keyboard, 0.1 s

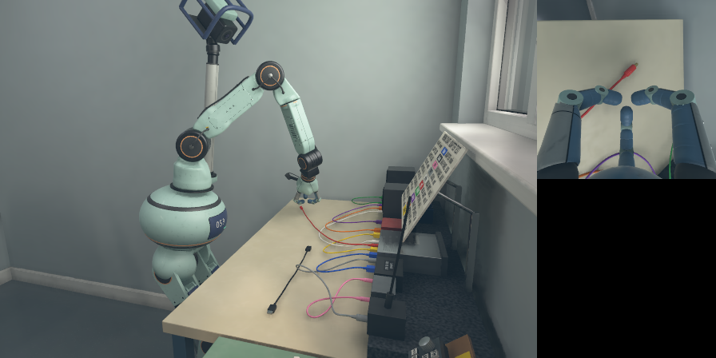R 152 435 1539, -1 82 57, 85 -29 43, 15, tips 0 -16 133, 14 8 133, -14 8 133. Base. Camera 487, -1 21 98, 100 3 0

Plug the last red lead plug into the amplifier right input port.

> f1 w1
